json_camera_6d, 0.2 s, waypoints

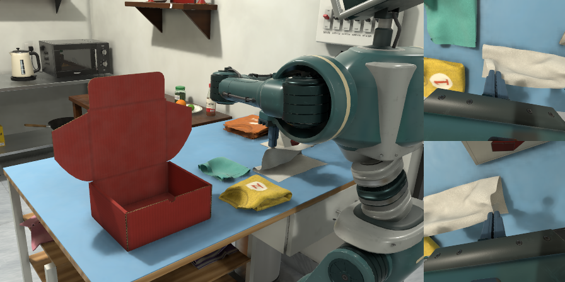R 378 -11 1484, 4 97 25, 79 -18 59, 2. L 212 8 1364, -4 94 34, 82 -16 55, 2. Base. Camera 570, 3 -94 -33
{"right": {"position": [0.378, -0.011, 1.484], "rotation": [-0.611, -0.173, 0.772, 0.791, -0.180, 0.585], "gripper": 0.002}, "left": {"position": [0.212, 0.008, 1.364], "rotation": [-0.577, -0.298, 0.760, 0.816, -0.164, 0.555], "gripper": 0.002}, "base": [0.000, 0.000, 0.000]}

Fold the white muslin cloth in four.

{"right": {"position": [0.382, 0.003, 1.484], "rotation": [-0.619, -0.191, 0.762, 0.785, -0.179, 0.593], "gripper": 0.005}, "left": {"position": [0.216, 0.028, 1.365], "rotation": [-0.581, -0.297, 0.758, 0.813, -0.166, 0.558], "gripper": 0.004}, "base": [0.000, 0.000, 0.000]}
